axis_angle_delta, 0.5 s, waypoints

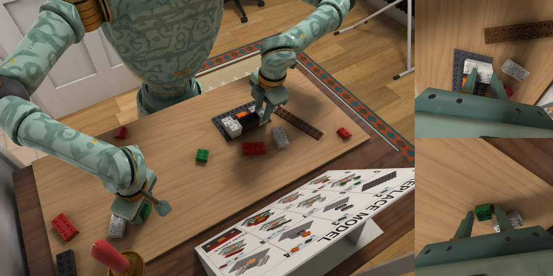R 577 -308 814, 0 0 -100, 65 -76 0, 46. L 482 111 843, 0 0 -100, 100 -1 0, 30. Base. Camera 864 -292 1470, -50 28 -82, 49 87 0

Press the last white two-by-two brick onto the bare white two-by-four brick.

right position: 0.0 0.0 0.0; rotation: 0.08 -0.43 -0.90 0.1
left position: 0.0 0.1 -0.8; rotation: -0.57 -0.82 0.01 0.2; gripper: 0.0
base: 0.0 0.0 0.0
